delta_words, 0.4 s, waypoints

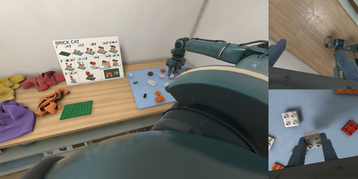R 273 396 537, 1 100 0, 96 -1 28, 31. L -550 237 -185, 0 100 0, 72 0 69, 110. Base. Head -44 46. Camera 463, 0 72 69, 100 0 0

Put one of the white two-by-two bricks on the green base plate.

R left 141 up 9 near 58 ccw 19 close 30 L right 0 B500500500 E501500
